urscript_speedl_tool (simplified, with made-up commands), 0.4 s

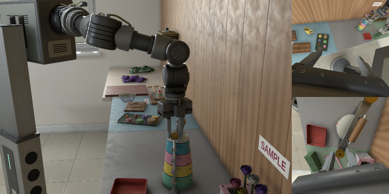R 93 421 966, 0 100 0, 93 0 37, 35. L -325 127 1654, 53 78 -33, -43 -8 -90, 110. Base. Camera 659, 0 28 96, 100 2 0

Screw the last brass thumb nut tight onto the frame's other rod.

right: speedl(in_tool([-0.001, -0.003, 0.001, 0.00, 0.00, 0.00]), a=5)
right: rq_move(174)
left: speedl(in_tool([0.000, 0.000, 0.000, 0.00, 0.00, 0.00]), a=5)
left: rq_move(0)
set_base([0.000, 0.000, 0.000])
